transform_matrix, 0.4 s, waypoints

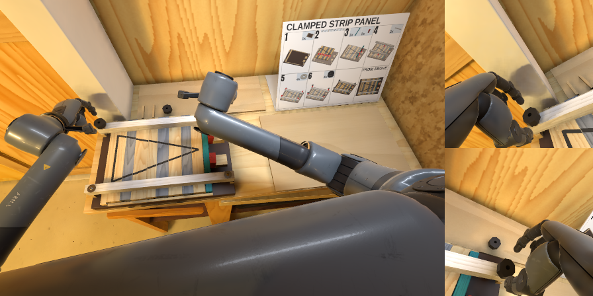R 532 -98 131, 2 0 -100, 91 -42 2, 27, tips 17 16 123, 26 76 125, 6 43 74, -13 41 67. L 556 307 131, 21 -5 -98, -97 -8 -21, 26, tips 17 -17 124, 26 -76 125, 6 -43 75, -13 -40 66. Base. Head -12 63. Camera 111 -13 679, 44 -9 -89, -21 -98 0
right matrix: 0.419 0.908 0.019 0.532 0.908 -0.419 0.004 -0.098 0.012 0.015 -1.000 0.131; gripper: 0.027; thumb: 0.017 0.016 0.123; index: 0.026 0.076 0.125; middle: 0.006 0.043 0.074; ring: -0.013 0.041 0.067
left matrix: 0.070 -0.974 0.214 0.556 -0.996 -0.082 -0.046 0.307 0.062 -0.210 -0.976 0.131; gripper: 0.026; thumb: 0.017 -0.017 0.124; index: 0.026 -0.076 0.125; middle: 0.006 -0.043 0.075; ring: -0.013 -0.040 0.066
base: 0.000 0.000 0.000
head: -0.209 1.102

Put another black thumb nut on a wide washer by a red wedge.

right matrix: 0.594 0.804 0.019 0.589 0.805 -0.594 0.000 -0.094 0.011 0.015 -1.000 0.125; middle: 0.006 0.044 0.074
left matrix: 0.070 -0.974 0.214 0.556 -0.996 -0.082 -0.046 0.307 0.062 -0.209 -0.976 0.130; middle: 0.006 -0.044 0.074
base: 0.000 0.000 -0.001
head: -0.211 1.099
